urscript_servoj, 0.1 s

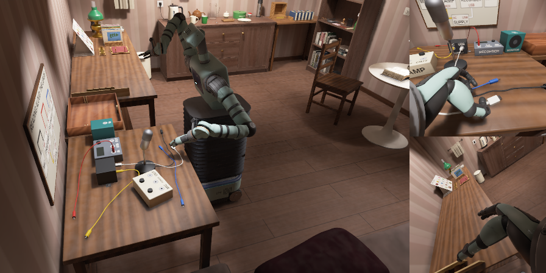R joints 11 145 20 141 120 -108 -100, 422 -361 297, 87 -33 -36, -46 -80 -39, 81, tips 13 -10 103, 18 89 104, 3 90 105. L joints -18 50 37 121 105 -70 46, 388 416 54, 16 -64 -75, -96 -28 4, 19, tips 14 -18 90, 14 -62 92, 5 -37 62. Torso joints 154. Base. Camera 720 1730 998, -30 -78 -55, -94 33 4
servoj([0.2003, 2.5269, 0.3416, 2.4635, 2.0890, -1.8868, -1.7457]) # right
rq_move(0) # right
set_thumb([0.013, -0.010, 0.103]) # right
set_index([0.018, 0.089, 0.104]) # right
set_middle([0.003, 0.090, 0.105]) # right
servoj([-0.3086, 0.8688, 0.6423, 2.1091, 1.8316, -1.2147, 0.8113]) # left
rq_move(196) # left
set_thumb([0.014, -0.018, 0.090]) # left
set_index([0.014, -0.062, 0.092]) # left
set_middle([0.005, -0.037, 0.062]) # left
set_torso([0.154])
set_base([0.000, 0.000, 0.0000])

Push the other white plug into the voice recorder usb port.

servoj([0.1995, 2.5274, 0.3417, 2.4633, 2.0889, -1.8866, -1.7453]) # right
servoj([-0.3186, 0.8570, 0.6462, 2.0994, 1.8556, -1.2178, 0.7860]) # left
set_base([0.000, 0.000, -0.0004])
